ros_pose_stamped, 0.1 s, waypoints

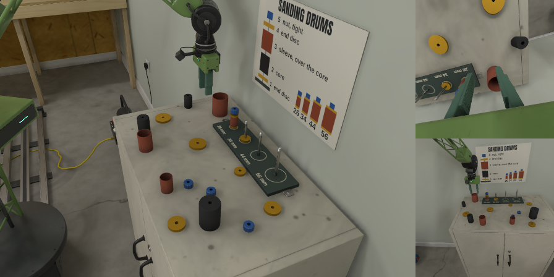R 866 210 115, 0 -1 -100, -55 83 -1, 43. Base. Camera 1069 -783 656, -15 79 -59, 98 20 1
pose: {position: {x: 0.8664, y: 0.2096, z: 0.1149}, orientation: {x: -0.289, y: 0.957, z: -0.003, w: 0.000}}
gripper: {position: 0.0430}
base: {forward: 0.0000, left: 0.0000, turn_left: 0.000}

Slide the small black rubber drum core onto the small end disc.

pose: {position: {x: 0.7998, y: 0.2576, z: 0.0979}, orientation: {x: -0.300, y: 0.954, z: -0.001, w: -0.001}}
base: {forward: -0.0003, left: 0.0006, turn_left: -0.001}
